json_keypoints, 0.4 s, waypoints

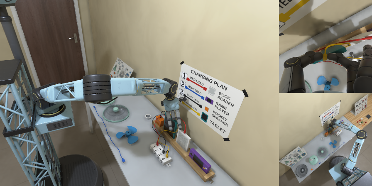R 818 -267 202, 30 7 -95, -40 -90 -19, 9, tips 0 -19 157, 30 118 163, 0 14 159, -30 117 163. Base. Camera 206 -1011 940, 36 78 -52, 91 -41 2
{"arm": {"points": [781.8, -275.2, 316.2, 823.5, -253.6, 204.8, 811.9, -279.9, 199.2], "thumb": [0.0, -19.0, 157.2], "index": [30.3, 118.1, 162.6], "middle": [0.0, 13.6, 158.8], "ring": [-30.3, 117.0, 162.8]}, "base": [0.0, 0.0, 0.000]}

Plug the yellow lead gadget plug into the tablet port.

{"arm": {"points": [782.0, -275.4, 321.8, 821.9, -258.0, 209.5, 814.0, -276.0, 205.7], "thumb": [0.0, -5.6, 150.3], "index": [30.3, 105.1, 171.3], "middle": [0.0, -6.6, 148.0], "ring": [-30.3, 104.3, 171.2]}}
